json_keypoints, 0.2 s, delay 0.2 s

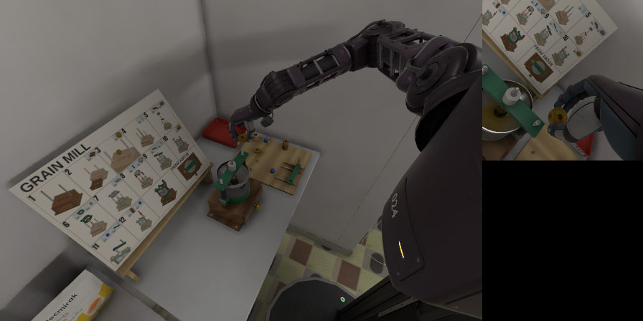R 430 -316 264, 1 1 -100, 100 -6 1, 22, tips 13 21 105, 20 54 105, 5 55 106, -9 35 47, -18 35 43. Base. Camera 262 182 742, 22 -63 -74, -96 -29 -4
{"arm": {"points": [428.0, -316.9, 383.5, 408.8, -314.9, 263.3, 450.4, -317.6, 263.8], "thumb": [12.6, 20.6, 104.5], "index": [20.2, 54.4, 105.2], "middle": [5.0, 55.5, 105.6], "ring": [-8.8, 35.3, 47.1], "little": [-18.4, 35.2, 42.6]}, "base": [0.0, 0.0, 0.000]}

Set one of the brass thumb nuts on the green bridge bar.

{"arm": {"points": [428.2, -308.9, 369.1, 414.9, -308.1, 249.1, 441.7, -309.9, 249.1], "thumb": [12.8, 33.1, 101.4], "index": [19.5, 50.1, 104.1], "middle": [4.8, 47.6, 102.7], "ring": [-9.0, 35.4, 47.0], "little": [-18.1, 35.2, 42.4]}, "base": [0.0, -0.1, 0.000]}
